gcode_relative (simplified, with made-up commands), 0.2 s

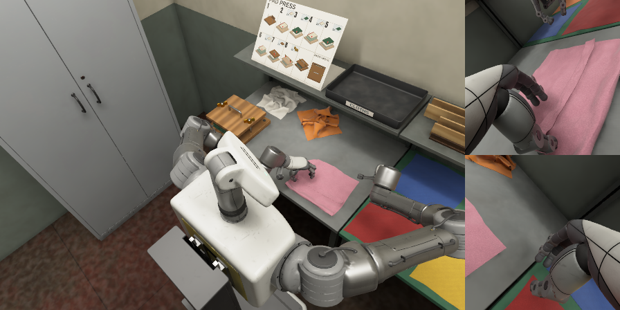R 702 -110 858, 0 0 -100, 94 34 0, 31, tips 15 27 134, 25 74 135, 7 74 135, -11 43 71. L 567 167 805, 12 -9 -99, -82 55 -15, 60, tips 12 -12 134, 26 -88 135, 7 -89 135, -11 -43 71. Base. Camera -159 -349 2050, 37 53 -76, 71 -69 -14

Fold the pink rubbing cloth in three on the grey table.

T1 G91 G1 X0.0 Y0.0 Z0.0 A0.0 B0.0 C0.0 S30.8
T2 G91 G1 X6.6 Y0.2 Z0.3 A-0.1 B-0.2 C2.5 S59.6
